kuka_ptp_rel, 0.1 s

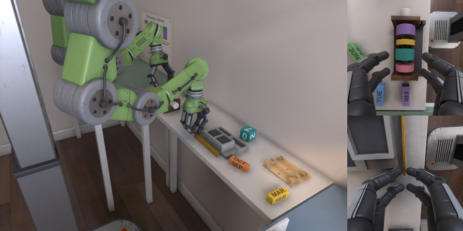R joints -24 -25 75 49 137 122 -17, 440 -39 30, 1 -1 -100, -100 2 -1, 6, tips 19 -12 147, 18 10 147, -18 10 147, -18 -9 147. L joints 25 -7 61 56 127 163 89, 476 297 104, 0 -35 -94, -100 0 0, 60, tips 18 38 146, 18 -38 147, -18 -38 147, -18 38 147. Torso joints 777. Base. Camera -68 -750 586, 44 75 -49, 87 -50 1

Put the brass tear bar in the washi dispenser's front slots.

R: GRIP(0.0)
R: SET_thumb({thumb_x 0.1, thumb_y 1.6, thumb_z 0.4})
R: SET_index({index_x 0.0, index_y -1.3, index_z 0.0})
R: SET_middle({middle_x 0.0, middle_y -1.3, middle_z 0.1})
R: SET_ring({ring_x 0.0, ring_y 1.3, ring_z 0.0})
L: GRIP(60.7)
